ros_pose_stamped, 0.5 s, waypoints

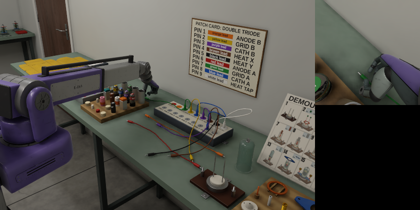R 876 215 18, -13 12 -98, 99 3 -13, 7, tips 18 29 104, 18 67 105, 6 36 86, -9 32 78, -18 32 70. Base. Camera -298 -803 708, 70 56 -43, 63 -78 1
pose: {position: {x: 0.8761, y: 0.2149, z: 0.0176}, orientation: {x: -0.698, y: -0.711, z: 0.006, w: 0.089}}
gripper: {position: 0.0069}
thumb: {thumb_x: 0.0179, thumb_y: 0.0294, thumb_z: 0.1039}
index: {index_x: 0.0179, index_y: 0.0665, index_z: 0.1052}
middle: {middle_x: 0.0064, middle_y: 0.0360, middle_z: 0.0865}
ring: {ring_x: -0.0086, ring_y: 0.0316, ring_z: 0.0779}
little: {little_x: -0.0184, little_y: 0.0322, little_z: 0.0701}
base: {forward: 0.0000, left: 0.0000, turn_left: 0.000}

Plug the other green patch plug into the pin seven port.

pose: {position: {x: 0.8757, y: 0.2149, z: -0.0031}, orientation: {x: -0.698, y: -0.710, z: 0.008, w: 0.093}}
gripper: {position: 0.0072}
thumb: {thumb_x: 0.0173, thumb_y: 0.0287, thumb_z: 0.1037}
index: {index_x: 0.0181, index_y: 0.0665, index_z: 0.1049}
middle: {middle_x: 0.0064, middle_y: 0.0361, middle_z: 0.0867}
ring: {ring_x: -0.0088, ring_y: 0.0316, ring_z: 0.0771}
little: {little_x: -0.0177, little_y: 0.0322, little_z: 0.0697}
